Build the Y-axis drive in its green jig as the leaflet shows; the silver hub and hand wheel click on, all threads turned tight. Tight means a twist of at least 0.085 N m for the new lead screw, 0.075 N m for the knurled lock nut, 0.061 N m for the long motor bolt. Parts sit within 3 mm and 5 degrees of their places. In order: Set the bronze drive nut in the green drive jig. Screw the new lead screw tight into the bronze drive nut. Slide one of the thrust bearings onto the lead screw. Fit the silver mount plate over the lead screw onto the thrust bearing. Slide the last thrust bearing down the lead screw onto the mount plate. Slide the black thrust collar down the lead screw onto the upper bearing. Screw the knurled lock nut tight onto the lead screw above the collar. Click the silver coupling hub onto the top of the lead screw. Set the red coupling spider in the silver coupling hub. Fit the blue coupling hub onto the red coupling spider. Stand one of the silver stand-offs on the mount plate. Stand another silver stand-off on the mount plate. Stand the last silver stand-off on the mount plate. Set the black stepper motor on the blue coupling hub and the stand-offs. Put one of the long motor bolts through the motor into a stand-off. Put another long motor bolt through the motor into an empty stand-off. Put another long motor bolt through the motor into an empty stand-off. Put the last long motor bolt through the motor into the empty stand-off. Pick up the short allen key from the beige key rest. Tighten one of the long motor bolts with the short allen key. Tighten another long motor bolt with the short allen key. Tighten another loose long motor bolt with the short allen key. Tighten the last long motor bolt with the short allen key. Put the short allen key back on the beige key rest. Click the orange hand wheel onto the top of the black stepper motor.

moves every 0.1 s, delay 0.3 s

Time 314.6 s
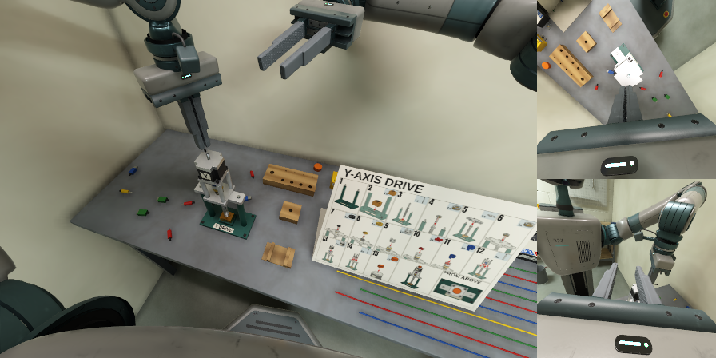C550 R501531341433526430428500569040e599515320 L463572340500600500426500433003e384486311 E509550

L499500499500572500500e494522512
L499500499500573500500
L499500499500573500500e495520510
L500500499500573500500
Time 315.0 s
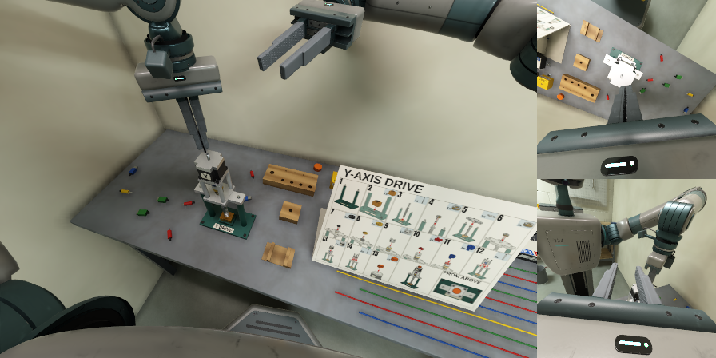C550 R501531341433526430428500569040e599515320 L462572340500600500402500482003e383490314 E509550

L500500500500573500500
L500500500500573500500e497519510
L500500500500573500500
L500500500500573500500
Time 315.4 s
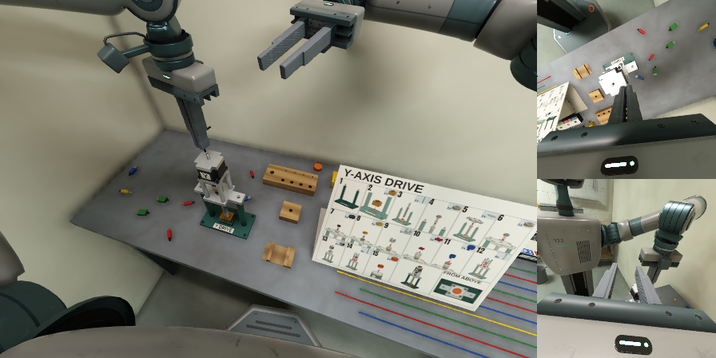C550 R501531341433526430428500569040e599515320 L462572340500600500417500555003e381497317 E509550

L500500500500573500500e499517509
L500500500500573500500
L500500500500573500500
L501500499500573500500e502516509
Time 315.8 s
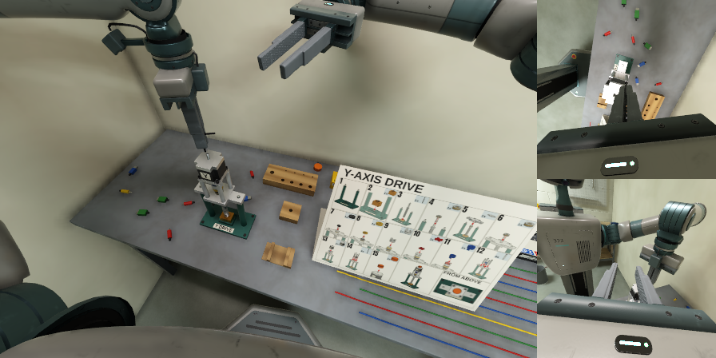C550 R501530341433526430428500569040e599515320 L462572340500600500489500599003e380504320 E509550

L501500499500573500500
L501500499500573500500
L501500499500573500500e503516509
L501500499500573500500
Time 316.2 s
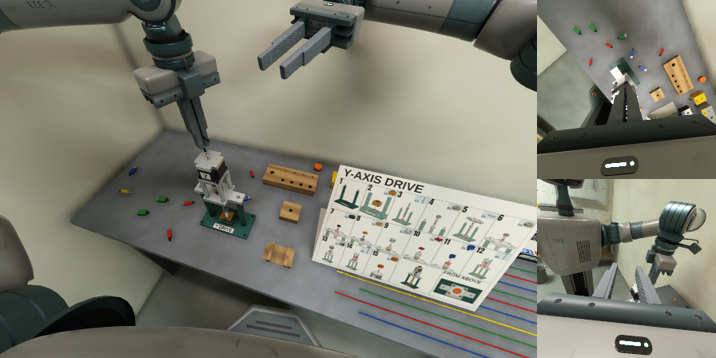C550 R501531341433526430428500569040e599515320 L462572340500600500577500564003e379510323 E509550

L501500499500573500500e502513507
L501500499501573500500
L501500498501571501500
L501500498501558501500e504511507
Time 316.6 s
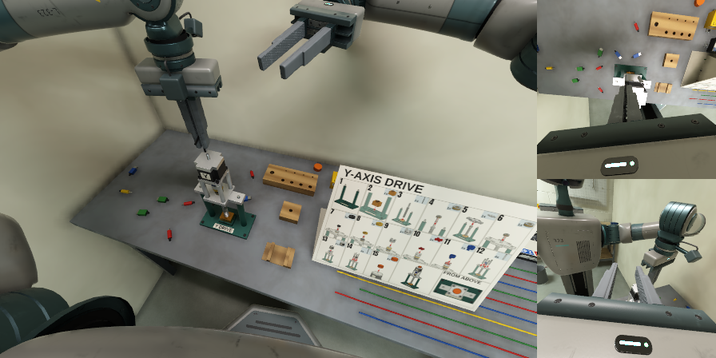C550 R501531341433526430428500569040e599515320 L463572340501600500600499493003e379515325 E509550

L501500499500541501500
L500499499500523500500
L500498499
L500495499
